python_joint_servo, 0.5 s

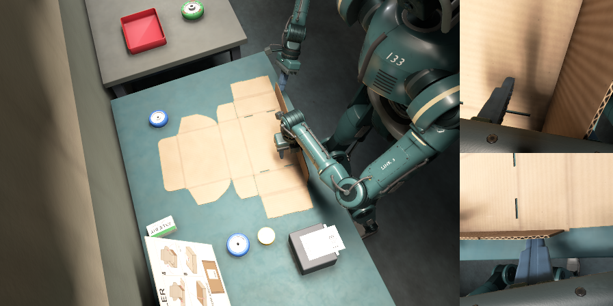R joints 12 88 -66 129 31 -20 68, 290 -279 52, 40 39 -83, 10 -92 -38, 0. L joints 49 12 -85 93 50 -88 -15, 350 -17 14, 1 0 -100, -100 9 -1, 55. Torso joints 469. Base. Camera 636 627 1290, -6 -49 -87, -95 28 -10
right.servo_j([0.213, 1.539, -1.153, 2.244, 0.538, -0.343, 1.193])
right.gripper.move(0.000)
left.servo_j([0.856, 0.212, -1.482, 1.631, 0.864, -1.539, -0.258])
left.gripper.move(0.055)
torso.move(0.469)
base.move(0.000, 0.000, 0.000)

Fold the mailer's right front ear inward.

right.servo_j([0.588, 1.210, -1.167, 2.092, 1.077, -0.941, 0.917])
left.servo_j([0.863, 0.208, -1.500, 1.599, 0.889, -1.512, -0.270])
